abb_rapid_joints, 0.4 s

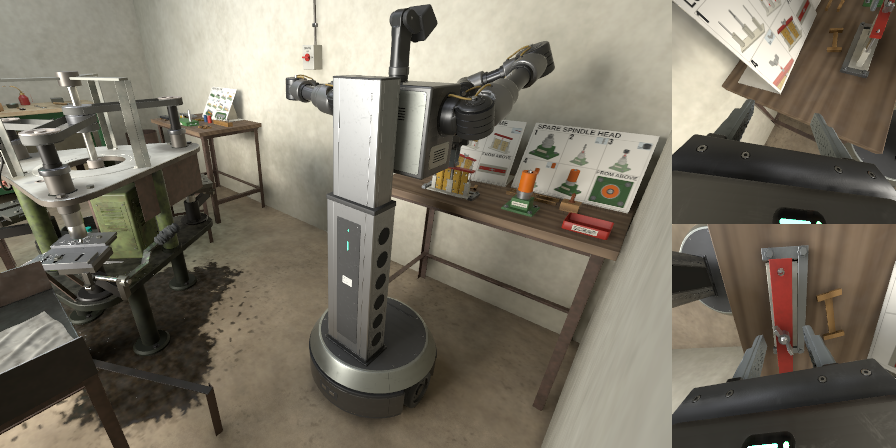R joints 114 8 -110 123 -64 11 -78, 398 -70 933, 0 -1 -100, 98 19 0, 52. L joints 114 81 -114 130 -37 5 -119, 474 309 1004, 47 -61 -63, -88 -31 -36, 79. Torso joints 685. Base. Camera -941 -677 1330, 65 62 -44, 69 -72 0
T_ROB_R: MoveAbsJ [113.9,8.1,-110.3,123.2,-63.7,11.2,-77.8], vmax, fine, tool0;
T_ROB_R: g_MoveTo 52.1;
T_ROB_L: MoveAbsJ [114.0,81.2,-114.1,129.6,-36.7,5.2,-118.6], vmax, fine, tool0;
T_ROB_L: g_MoveTo 79.5;
Set_torso [684.8];
Set_base [0.0,0.0,0.0];

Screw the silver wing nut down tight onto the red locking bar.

T_ROB_R: MoveAbsJ [114.3,7.8,-111.1,123.1,-62.9,11.1,-79.8], vmax, fine, tool0;
T_ROB_R: g_MoveTo 12.1;
T_ROB_L: MoveAbsJ [113.9,81.2,-114.1,129.6,-36.6,5.1,-118.8], vmax, fine, tool0;
Set_torso [685.6];
